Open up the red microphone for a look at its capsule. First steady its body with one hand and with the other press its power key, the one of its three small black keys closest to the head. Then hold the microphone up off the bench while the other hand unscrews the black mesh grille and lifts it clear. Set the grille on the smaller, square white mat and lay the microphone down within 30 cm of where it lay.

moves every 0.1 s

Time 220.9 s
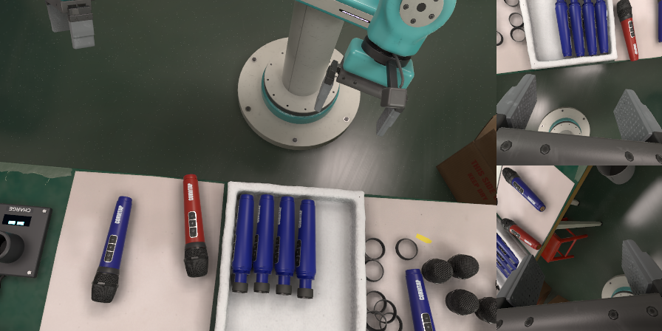C572 R418673366492580441437542565094 L544653314473584454407490535094

hold
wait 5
R502501494499498500472 L496502500500500500472
R505502487499495501500 L491505500500500499500
R510503477497491502500 L484509500501500498500
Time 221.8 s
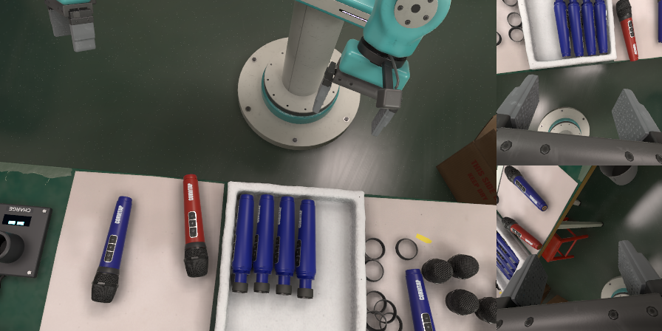C572 R420673363492580440434541563082 L542654314474585454407491535085

R514504467495488503500 L477512500501500497500
R517506460495485504500 L473515499500500496500
R520507454493483505500 L469518499500500496500
R521507452491483505500 L468518499500500497500
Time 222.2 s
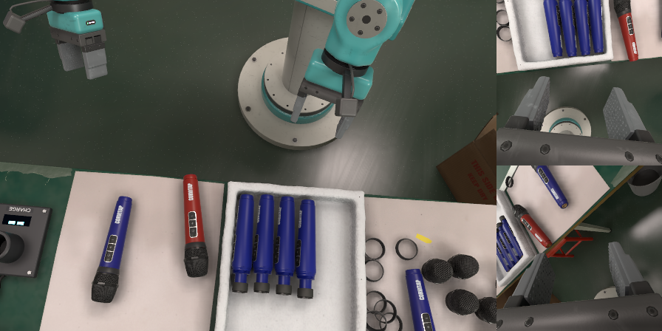C572 R427676346501574433420540544066 L530660314479586454406495535066

R522507451491484505500 L468518499500499497500
R522507452491483505500 L468518498499499497500
R522508452490482505500 L467519498498499497500
R522508454489482505500 L467519498498498497500
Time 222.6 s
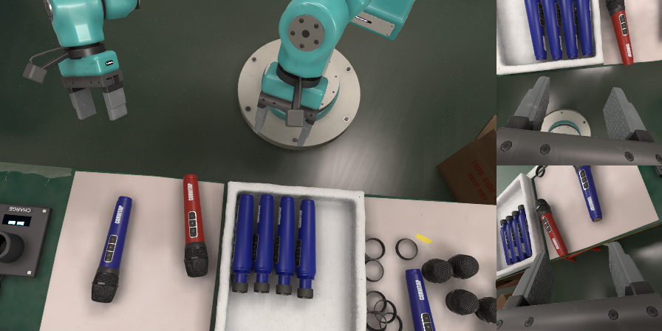C572 R436679324514565426409537516066 L516669314484587453406501534066

R522507455489482505500 L468519497498497497500
R522508455489481504500 L468520497497496497500
R522508457488481504500 L469520497496496498500
R521508460488481504500 L468520496495496498500
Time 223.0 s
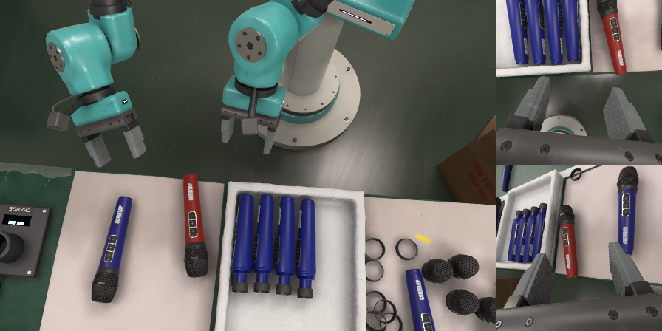C572 R446683305531555422406531484066 L502677312490585448404506528066

R520508463489480505500 L469519495495495499500
R519509465489480505500 L469520496494495500500
R520509467489479506500 L470521495493494500500
R519509471490479507500 L471521494493493500500
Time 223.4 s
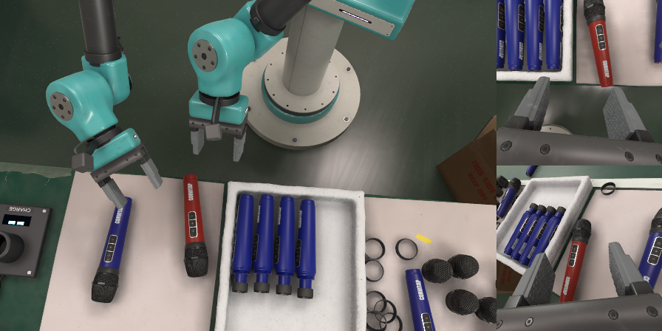C572 R455686289550546427414518452066 L488686310496580440402509519066

R517510474490479507500 L471522493492493501500
R516510477491479508500 L474521492490492502500
R515510481492480510500 L478520490489491503500
R513510485493481511500 L482519490489491504500
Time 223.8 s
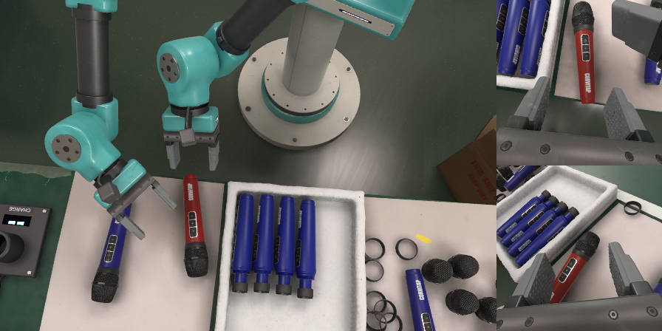C572 R462691279565546440432499426066 L477695307502571430401509505066

R511510488495482511500 L487517490489491504500
R509510491497484511500 L492514491490492504500
R507508495498488509500 L496510492492494504500
R505506497498491507500 L498507494494495503500
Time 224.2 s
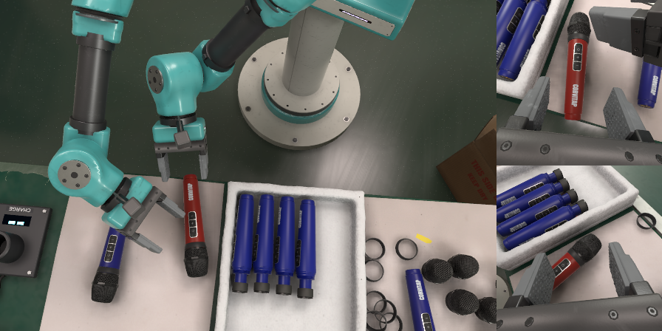C572 R466695275570554453453486413066 L473702303507560421400502493066

R503503498499494505500 L500504496496497502500
R502501499500497503500 L500503498498498501500
R501500500
hold
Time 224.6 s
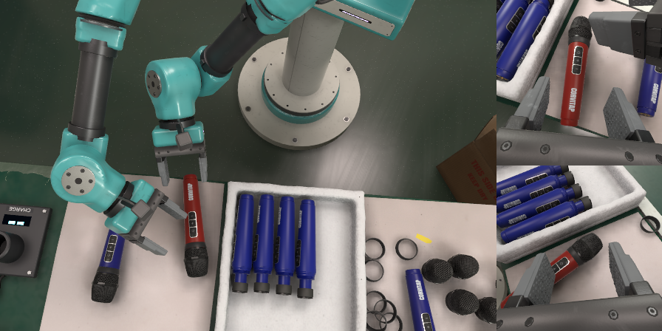C572 R467696275570558457459483411066 L472703302509557419401500489066

hold
R500500500500500500460 L501505498
R498500501500500500460 L501511495
R496501503500500500460 L502518492
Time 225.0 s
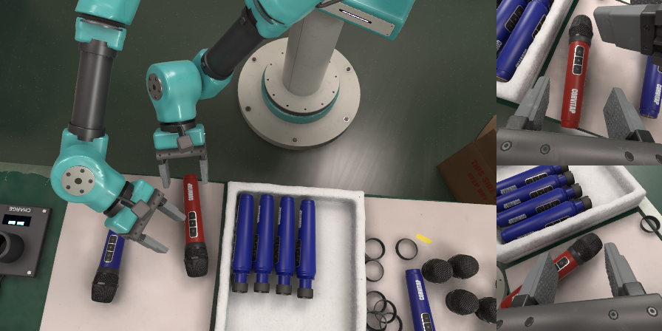C572 R467696275570557457459483411053 L473705301509558419401500489066

R495502505500500500460 L502524492
R495504505500499500460 L502528492500499500500
R494506505500499500465 L501528494
R494508504 L500524496
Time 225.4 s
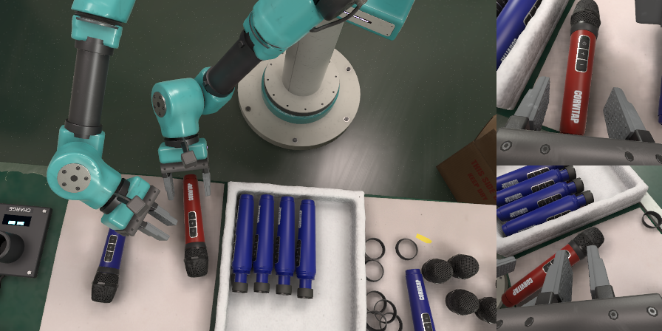C572 R464698277570557458459483410017 L473717298510558419401500488066

R496509504 L500520498500500500460
R497510503 L500514499500500500460
R498509501 L500509500500500500460
R499508501 L500504500500500500460
